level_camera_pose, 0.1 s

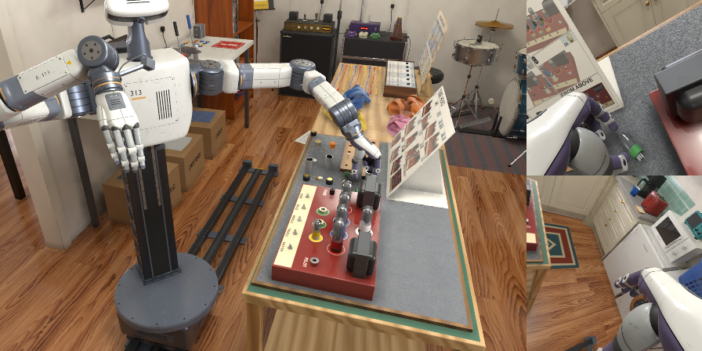R -288 452 844, 0 100 0, 50 0 -86, 96, tips 15 -12 123, 21 106 124, 4 106 125, -13 107 122, -28 104 102. L 338 706 1186, -10 99 -10, -99 -9 12, 20, tips 15 -23 125, 15 -72 126, 6 -44 74, -10 -40 66, -21 -39 59. Base. Camera 788, 1 51 86, 100 -2 0
R428613461500600500550500414096t500500500i500500500m500500500r500500500l500500500 L585677546490599490401491512020t500500500i500500500m500500500r500500500l500500500 B500500500

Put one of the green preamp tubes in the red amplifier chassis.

L585676546485598486405489529011t501493498i501509498m500500498r500500498l500500499
